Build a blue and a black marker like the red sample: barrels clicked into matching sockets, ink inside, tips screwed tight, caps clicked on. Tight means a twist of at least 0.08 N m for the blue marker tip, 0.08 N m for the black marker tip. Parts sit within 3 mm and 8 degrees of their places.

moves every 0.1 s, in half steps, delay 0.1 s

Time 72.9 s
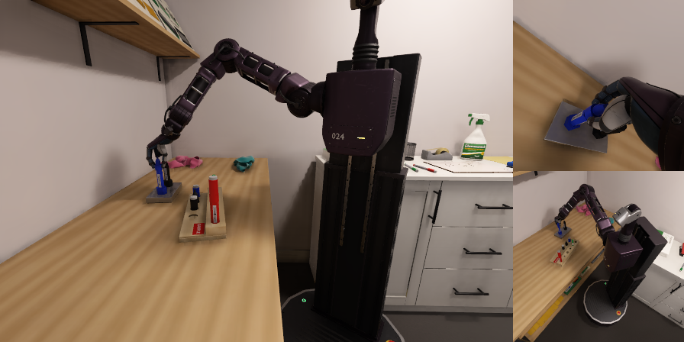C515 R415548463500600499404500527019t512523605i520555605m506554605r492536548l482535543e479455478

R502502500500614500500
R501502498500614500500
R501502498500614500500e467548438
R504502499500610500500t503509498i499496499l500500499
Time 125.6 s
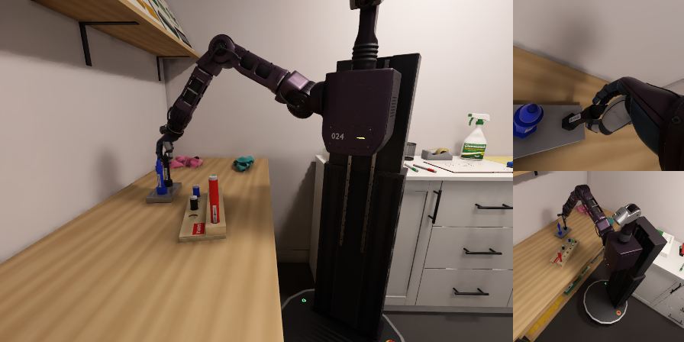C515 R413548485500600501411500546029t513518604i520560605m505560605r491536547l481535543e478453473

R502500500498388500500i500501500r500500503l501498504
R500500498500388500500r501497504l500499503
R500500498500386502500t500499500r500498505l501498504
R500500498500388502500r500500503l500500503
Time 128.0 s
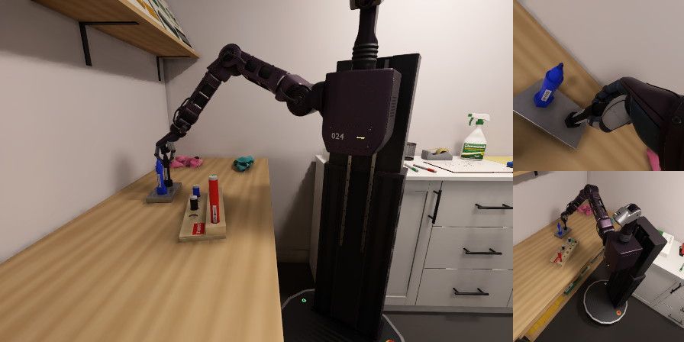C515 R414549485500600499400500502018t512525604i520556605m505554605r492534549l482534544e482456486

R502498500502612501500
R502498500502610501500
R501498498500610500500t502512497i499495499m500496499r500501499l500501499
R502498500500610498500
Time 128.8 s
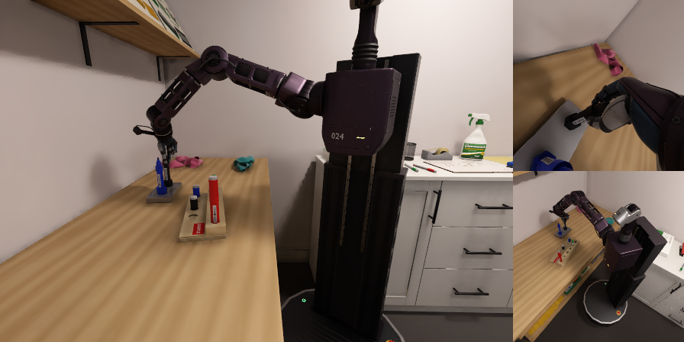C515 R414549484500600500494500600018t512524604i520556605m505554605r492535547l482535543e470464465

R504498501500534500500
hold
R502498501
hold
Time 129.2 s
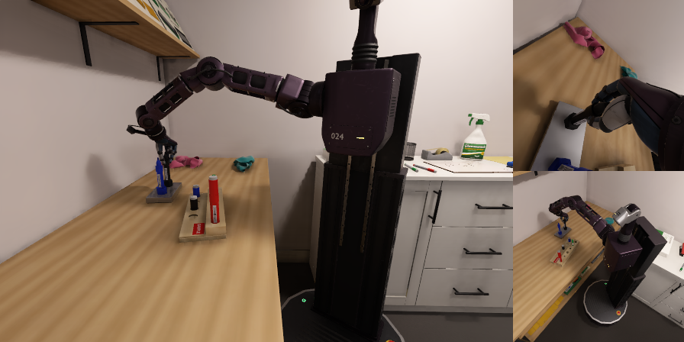C515 R414549484501600500524499597018t512524604i520556605m505554605r492535547l482535543e468471462

hold
Rt502507498i499496499m500497499
R502498501500494500500t500502500i500499500m500499500e503496495
R503496503500486500500t500498500i500502500m500502500
R503494505500470502500t500497500i500504500m500504500
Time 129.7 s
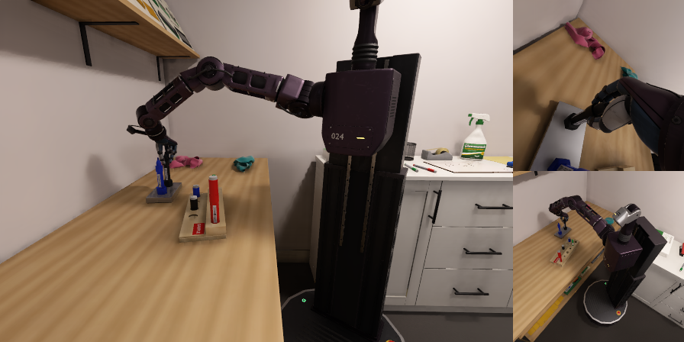C515 R414549484501600500521500598020t512523604i520556605m505554605r492535547l482535543e468471462

R503496505500440502500t500497500i500505500m500505500
R503496503500410500500i500503500
R504496501500392500500i500501500e529436520
R502496500500388500500
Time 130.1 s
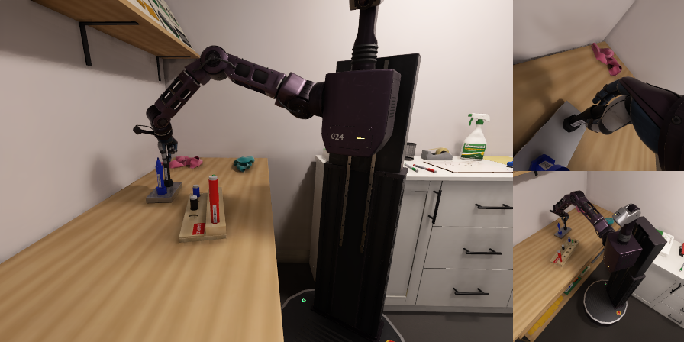C515 R414548485500600501477499597029t513518605i520560605m505559605r492535547l482535543e471463464

R502498500500390500500t499501499
R502498500500390500500
R504500499498390500500
R506500499498390499500
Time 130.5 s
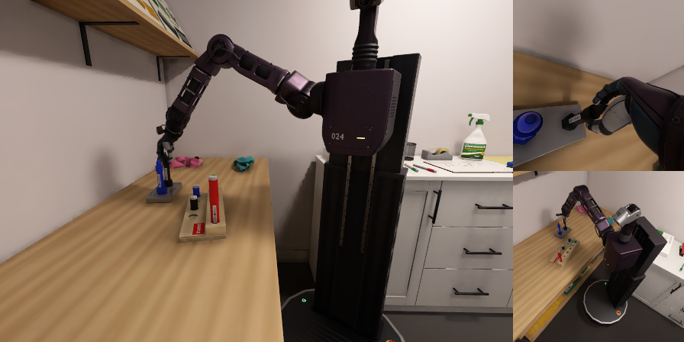C515 R413548485500600501417499556029t512519604i520560605m505560605r492535547l482535543e476453468

R504502499498388500500t500499500m500501500r500499502l500499501
R502500500500386502500t501499501r500499505l500498504
R500500498500386502500l500499503
R500498498500388500500l501499505
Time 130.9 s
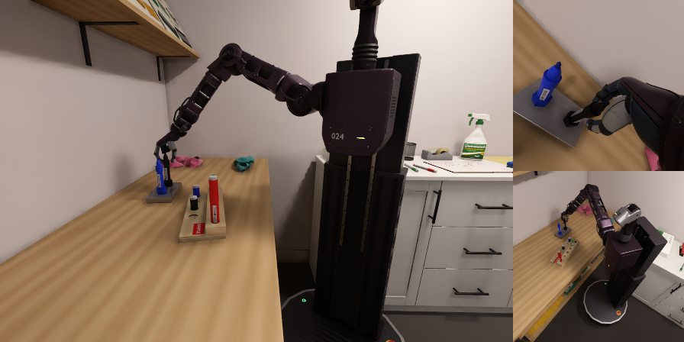C515 R414548485500600500401500484029t512518604i520560605m505560605r492534550l482534545e483456488

R500498498500388500500r500500502
R501498498500388500500t500501500m500499500r500499504l501499504
R501500498500398500500t500506499i500498500m500497499r500500502l500499501
R503500497500410500500t500502500m500498500r500500502l500500501
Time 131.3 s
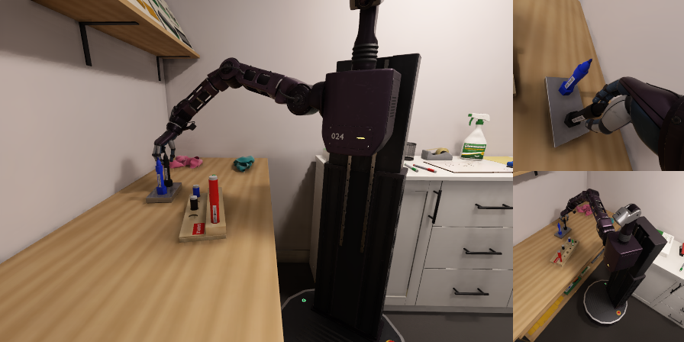C515 R413548485499600500439500421029t513519605i520560605m505560605r492534554l482533550e482467494

R503500495500424500500t500505499m500498499
R503498497500444498500t500503500i500496500m500496500
R505500503500468498500t500504500i500495500m500495500
R507500504500486498500t500498500i500495500
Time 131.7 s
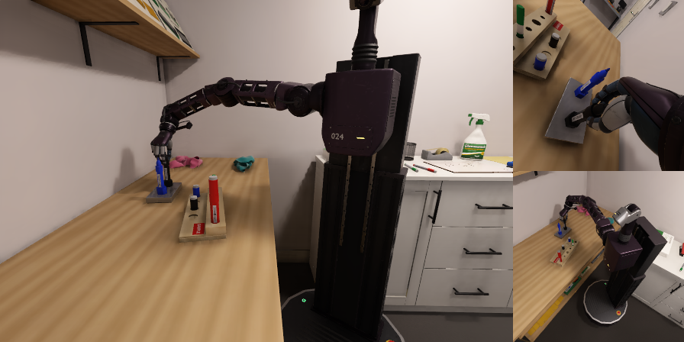C515 R413548485500600500481500402021t513523604i520557605m505556605r492534555l482533550e477484493

R506498499500496500500t500501499i499498499m500500499
R504500493500510500500t500506498i499497498m500498498r500500498l500500499
R504502489500530502500t501511497i499495498m500496498l500500498
R502500491500560502500r500500497
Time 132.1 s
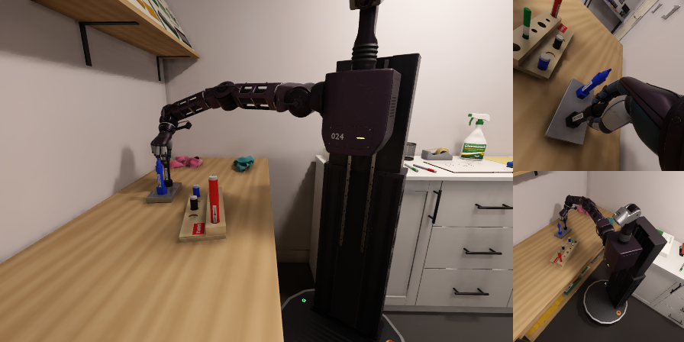C515 R413549485500600500481500402020t513524604i520556605m505555604r492534555l482533550e476487493

R504500499500588500500l501500498
R505500503500606498500r500500498l501500498
R505500503500612500500r500500498
R504500501500614500500i499495499r500500498l500500498
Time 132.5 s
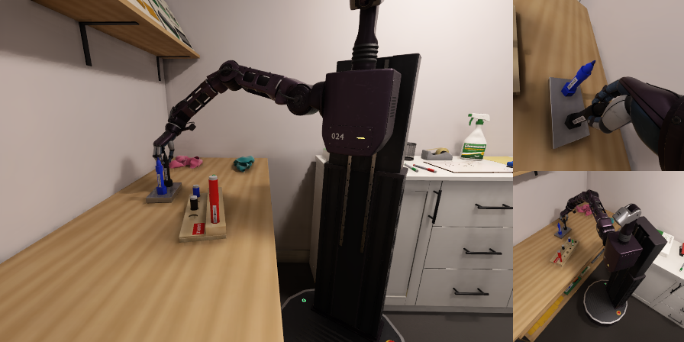C515 R413549484500600500430500429018t512525603i520556605m505555604r492534552l483533547e481469494

R502500500500612500500
R501500498500612500500r500500498l500500498
R501498498502610500500e480466433
R501498498502612500500r499500498l500501498e469474409
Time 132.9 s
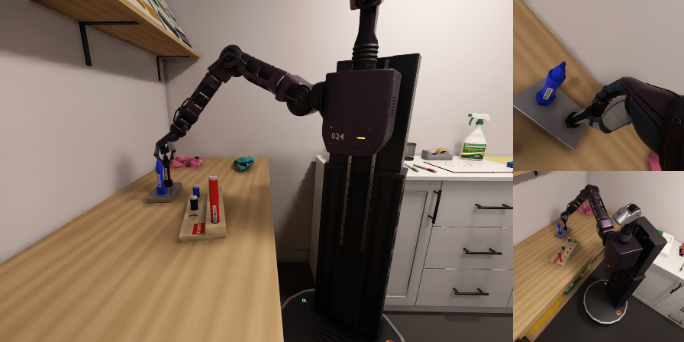C515 R414549484500600499400500496018t512525604i520556605m505555604r492534550l482533545e483457489

R500498500502610500500
R500498500502610501500
R500500498502610501500t502510498m500496499r500501499l500501499
R501500498500612500500
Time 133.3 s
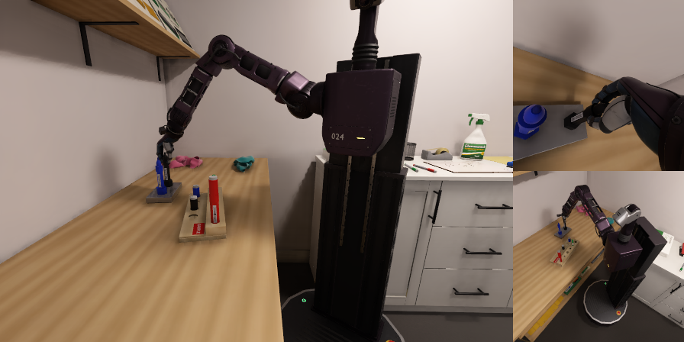C515 R413549485499600501424499565019t513524604i520556605m505555604r491534548l482534544e477453471

R502500500498610500500
R502500501498610500500e469560481
R502500500500608500500
R502500500500588498500r500501499
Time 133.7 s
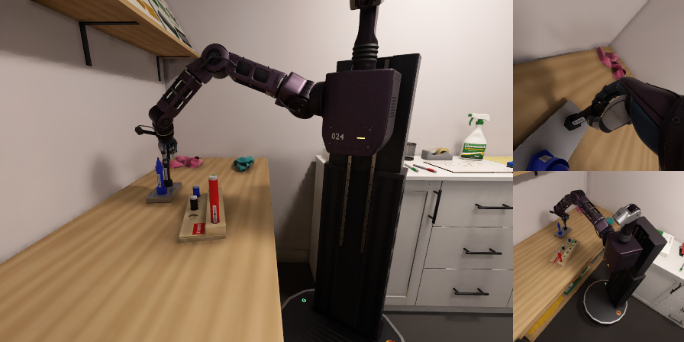C515 R414549484500600500488499599018t513524604i520556605m505555605r492535547l482535543e472461465

R502500501500558498500
R502498501500530500500
hold
hold
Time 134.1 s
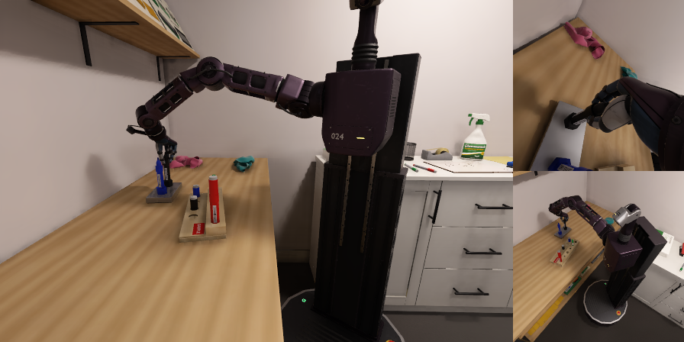C515 R414549484501600500524499597018t513525604i520556605m505555605r492535547l482535543e468471462

hold
R503500503500498500500t501506498i500497499m500498499
R503498503500494500500t500501500i500499500m500499500
R503498505500484500500t500498500i500502500m500502500
R503496505500470502500t500497500i500505500m500505500
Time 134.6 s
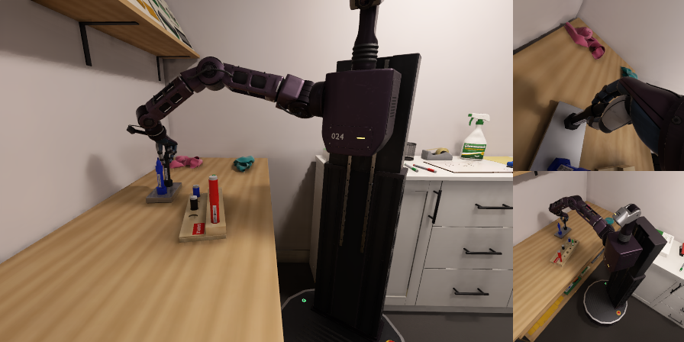C515 R414549484501600500521499598020t513523604i520556605m505555605r492535547l482535543e468471462

R503496505500440502500t500498500e518452514
R503496503500410500500i500502500
R504496501500392500500e529436520
R504498499500388500500
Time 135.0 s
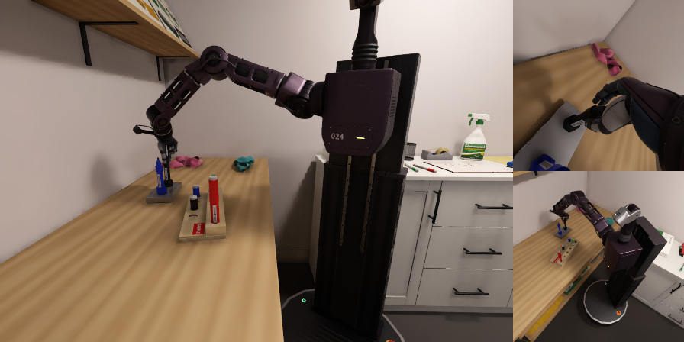C515 R414548485500600501477499597029t514519605i520560605m505560605r492535547l482535543e471463465

R502496500500386500500t499502499
R500498500500386500500
R504498499500386500500
R506500499500386500500
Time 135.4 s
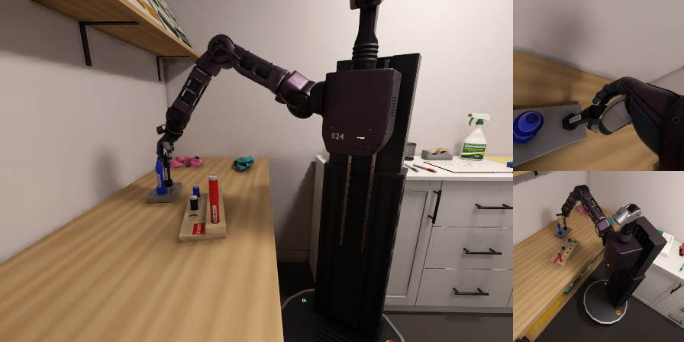C515 R413548485500600501417499555028t513519604i520560605m505560605r492535547l482535543e477453470

R504500499498386500500
R502500500498386500500t500499500r500500503l500500502
R500500498500386500500t500498501r500499503l500499503
R501500498500386500500i500501501m500501501r500499506l501498505
